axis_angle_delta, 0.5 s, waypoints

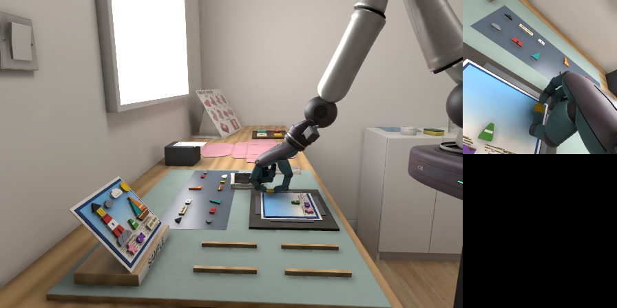R 479 -152 847, 3 -1 -100, 95 -31 3, 8, tips 17 30 107, 18 61 108, 7 44 67, -9 41 60, -21 41 54. Base. Camera 703 597 1123, -16 -96 -22, -99 17 -2

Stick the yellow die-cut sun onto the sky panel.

position: 0.0 0.0 -0.6; gripper: 1.1; thumb: 0.0 -0.3 0.0; index: 0.0 0.3 0.0; middle: 0.0 0.0 0.0; ring: 0.0 0.0 0.0; little: 0.1 -0.1 0.1
base: 0.0 0.0 0.0
